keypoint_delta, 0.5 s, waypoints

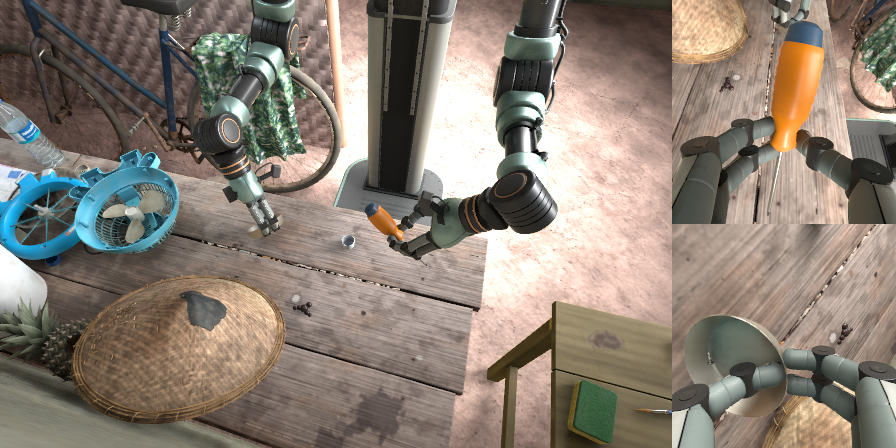R -198 728 444, 29 85 -44, 47 -53 -71, 0, tips 0 -8 129, 12 7 130, -12 7 131. L 77 634 366, -67 71 20, 29 0 96, 11, tips 0 16 144, 12 -14 146, -12 -10 145. Camera 1497, -6 85 53, 100 7 0

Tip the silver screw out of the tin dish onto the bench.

R495503508508492490507490491t500507496i500495497m500494496 L500500500498500490504500510t500477488i500522489m500511495
